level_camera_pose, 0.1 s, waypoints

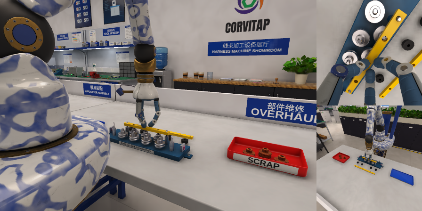R -45 215 652, 0 100 -2, 53 2 85, 12, tips 0 -8 147, 13 10 147, -13 10 148. Base. Camera 1111, 0 22 98, 100 0 0
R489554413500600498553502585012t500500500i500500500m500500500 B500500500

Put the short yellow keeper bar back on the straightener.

R489556413500600500553500585000t500514493i498491497m504489496 B500501500
